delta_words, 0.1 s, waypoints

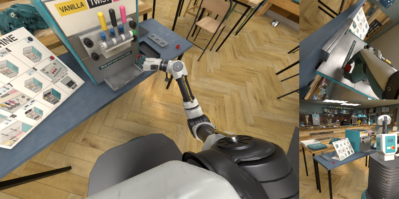R -28 419 482, -59 9 80, -81 -2 -59, 14, tips 16 26 124, 15 65 125, 7 45 63, -10 43 56, -22 41 51. Base. Head -20 52. Camera 1245, 6 89 45, 100 -7 0

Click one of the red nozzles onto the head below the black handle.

R left 27 up 12 near 22 tipaway 0 close 14t500510498i501490498m500500500r501499500l500500500 B500500500 E497500
